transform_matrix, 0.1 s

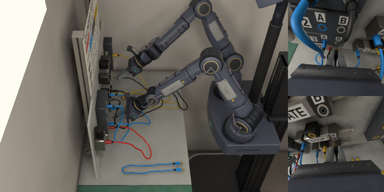R 644 -125 237, 75 7 -66, -3 -99 -14, 13. L 651 109 182, 74 -4 -67, -1 -100 4, 12. Base. Camera 554 1254 1466, -2 -71 -71, -100 2 0
right matrix: 0.665 -0.028 0.747 0.644 -0.121 -0.990 0.070 -0.125 0.737 -0.137 -0.662 0.237; gripper: 0.013
left matrix: 0.675 -0.010 0.738 0.651 0.025 -0.999 -0.037 0.109 0.738 0.044 -0.674 0.182; gripper: 0.012
base: 0.000 0.000 0.000

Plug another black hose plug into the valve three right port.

right matrix: 0.665 -0.028 0.746 0.644 -0.121 -0.990 0.070 -0.125 0.737 -0.137 -0.662 0.237; gripper: 0.000
left matrix: 0.675 -0.010 0.738 0.650 0.026 -0.999 -0.038 0.109 0.737 0.045 -0.674 0.182; gripper: 0.000
